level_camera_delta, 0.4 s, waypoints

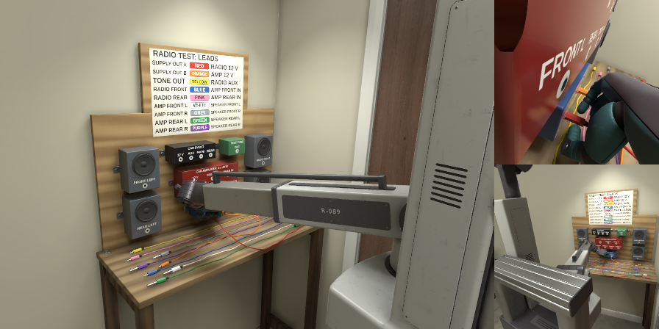R -145 509 1195, -15 90 40, 72 -18 67, 4, tips 17 31 104, 18 65 105, 6 35 82, -9 30 75, -18 31 67. Base. Camera 1419, 1 24 97, 100 -2 0

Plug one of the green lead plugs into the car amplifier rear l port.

R548469482500516504502t500499500i500501500m500502505r500501501l500501503
